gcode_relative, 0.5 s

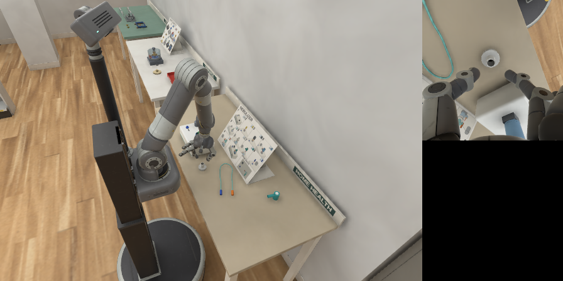R 357 167 97, -5 3 -100, -83 55 6, 46, tips 0 -36 176, 30 124 157, 0 33 178, -30 124 157. Base. Camera 0 -812 1169, 29 69 -67, 93 -36 3

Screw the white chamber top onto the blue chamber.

G91 G1 X-0.4 Y-3.1 Z-10.7 A0.0 B0.0 C0.0 S45.5
